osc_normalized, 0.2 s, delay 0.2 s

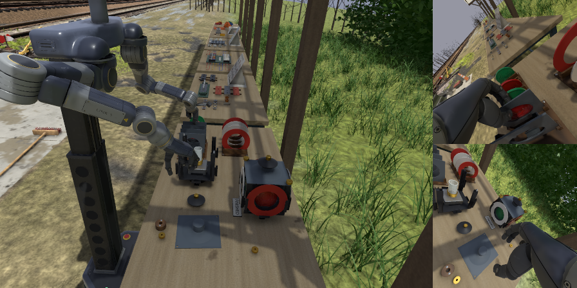R 364 -318 301, 0 -1 -100, 87 50 0, 58, tips 15 10 124, 24 83 125, 6 83 125, -10 40 66, -21 39 59. L 347 413 139, 0 7 -100, 0 -100 -7, 13, tips 15 -32 124, 24 -61 125, 7 -60 126, -10 -40 66, -21 -39 59. Base. Camera 480 -1100 841, 0 87 -48, 100 2 5

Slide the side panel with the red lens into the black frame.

[0.000, 0.000, 0.000, 0.000, 0.000, 0.000, -0.19, 0.000, 0.000, 0.000, 0.000, 0.000, 0.000, 0.000, 0.000, 0.000, 0.000, 0.000, 0.000, 0.000, 0.000, 0.000, 0.000, 0.000, 0.000, 0.000, 0.000, 0.000, 1.00, 0.000, -0.019, 0.000, 0.001, 0.034, -0.005, -0.003, 0.009, -0.004, 0.000, 0.000, 0.000, 0.000, 0.000, 0.000, 0.000, 0.000, 0.000]
